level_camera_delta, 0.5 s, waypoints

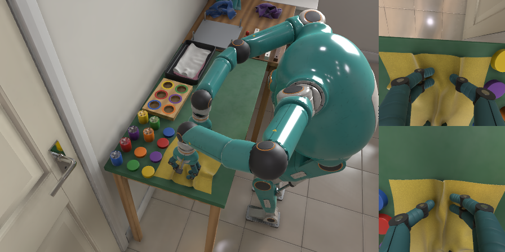R 49 992 766, 0 100 0, 95 0 -32, 28, tips 0 -23 145, 12 23 147, -12 22 147. L -10 985 620, -6 100 2, -94 -6 33, 28, tips 0 23 145, 12 -22 147, -12 -22 147. Base. Camera 1009, 1 76 65, 100 -1 0

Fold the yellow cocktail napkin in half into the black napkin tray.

R499505501500500500495t500501499i500499500m500492500 L496497502497500496518t500509500i500491500m500491500 B500500500
